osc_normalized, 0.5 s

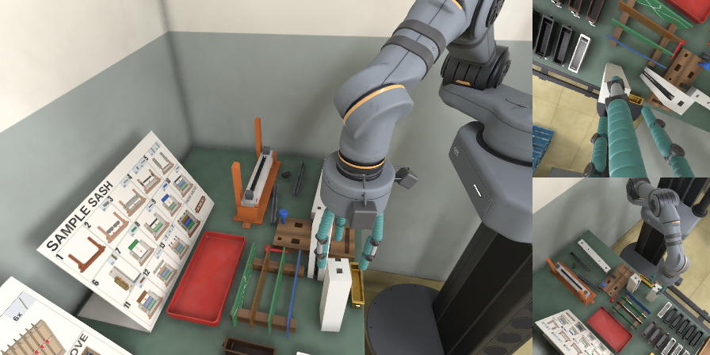R 411 235 996, 0 0 -100, 91 -42 1, 69. Base. Camera 478 601 1468, 14 -76 -64, -99 -15 -3

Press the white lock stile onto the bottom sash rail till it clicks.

[0.013, -0.006, -0.316, 0.019, 0.001, -0.005, -0.07, 0.000, 0.000, 0.000]
